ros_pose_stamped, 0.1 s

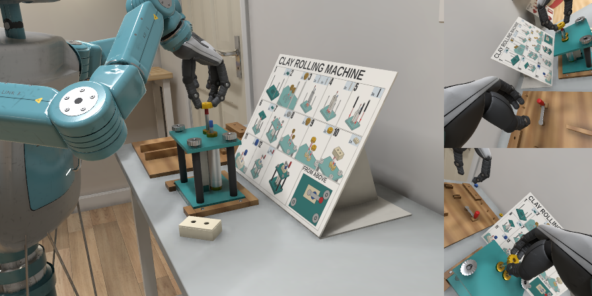R 516 18 203, 0 0 -100, 78 63 0, 17, tips 15 28 124, 24 60 125, 6 61 125. L 447 301 193, -1 0 -100, -97 26 1, 25, tips 15 -27 125, 24 -67 125, 7 -67 125. Base. Camera 730 -923 393, -19 94 -29, 98 17 -8
right_pose: {position: {x: 0.5163, y: 0.0184, z: 0.2029}, orientation: {x: -0.430, y: -0.903, z: 0.001, w: 0.000}}
right_gripper: {position: 0.0175}
right_thumb: {thumb_x: 0.0150, thumb_y: 0.0282, thumb_z: 0.1244}
right_index: {index_x: 0.0235, index_y: 0.0604, index_z: 0.1253}
right_middle: {middle_x: 0.0060, middle_y: 0.0610, middle_z: 0.1250}
left_pose: {position: {x: 0.4473, y: 0.3013, z: 0.1928}, orientation: {x: 0.608, y: -0.794, z: -0.002, w: 0.002}}
left_gripper: {position: 0.0255}
left_thumb: {thumb_x: 0.0155, thumb_y: -0.0267, thumb_z: 0.1246}
left_index: {index_x: 0.0237, index_y: -0.0670, index_z: 0.1253}
left_middle: {middle_x: 0.0065, middle_y: -0.0673, middle_z: 0.1253}
base: {forward: 0.0000, left: 0.0000, turn_left: 0.000}

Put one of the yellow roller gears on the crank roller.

right_pose: {position: {x: 0.5163, y: 0.0184, z: 0.1999}, orientation: {x: -0.430, y: -0.903, z: 0.001, w: 0.000}}
right_gripper: {position: 0.0021}
right_thumb: {thumb_x: 0.0150, thumb_y: 0.0399, thumb_z: 0.1214}
right_index: {index_x: 0.0228, index_y: 0.0560, index_z: 0.1241}
right_middle: {middle_x: 0.0058, middle_y: 0.0552, middle_z: 0.1226}
left_pose: {position: {x: 0.4474, y: 0.3012, z: 0.1926}, orientation: {x: 0.608, y: -0.794, z: -0.002, w: 0.002}}
left_gripper: {position: 0.0257}
left_thumb: {thumb_x: 0.0156, thumb_y: -0.0264, thumb_z: 0.1246}
left_middle: {middle_x: 0.0065, middle_y: -0.0671, middle_z: 0.1253}
